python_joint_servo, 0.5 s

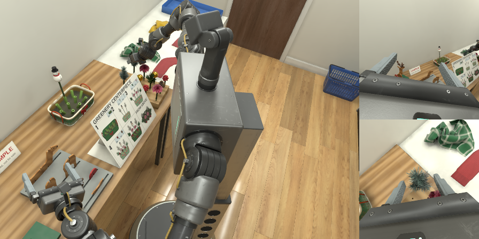R joints 64 96 -117 96 -11 -36 -43, 306 -781 175, 35 -56 -75, -85 -53 0, 74. L joints 22 47 8 127 -56 5 -121, 513 245 513, 57 -82 -7, -79 -53 -30, 110. Torso joints 928. Base. Camera 262 736 1295, -13 -68 -72, -99 5 14
right.servo_j([1.119, 1.669, -2.035, 1.679, -0.186, -0.629, -0.748])
right.gripper.move(0.074)
left.servo_j([0.381, 0.818, 0.141, 2.218, -0.976, 0.087, -2.116])
left.gripper.move(0.110)
torso.move(0.928)
base.move(0.000, 0.000, 0.000)

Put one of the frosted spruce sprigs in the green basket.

right.servo_j([1.097, 1.629, -2.056, 1.634, -0.152, -0.622, -0.731])
